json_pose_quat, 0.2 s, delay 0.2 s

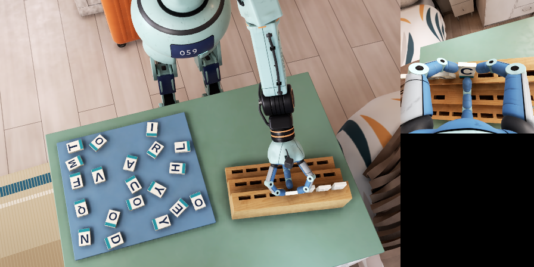R 659 121 118, 78 -2 -63, -45 -72 -53, 30, tips 0 -26 133, 21 13 133, -15 9 130. Base. Camera 939 -200 1291, -39 10 -91, 26 97 0
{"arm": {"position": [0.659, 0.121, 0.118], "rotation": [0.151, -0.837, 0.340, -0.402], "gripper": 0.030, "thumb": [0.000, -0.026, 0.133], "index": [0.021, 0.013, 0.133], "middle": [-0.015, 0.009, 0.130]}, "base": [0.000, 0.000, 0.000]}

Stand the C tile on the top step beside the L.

{"arm": {"position": [0.652, 0.125, 0.115], "rotation": [0.154, -0.796, 0.298, -0.504], "gripper": 0.015, "thumb": [0.000, -0.022, 0.131], "index": [0.018, 0.007, 0.130]}}
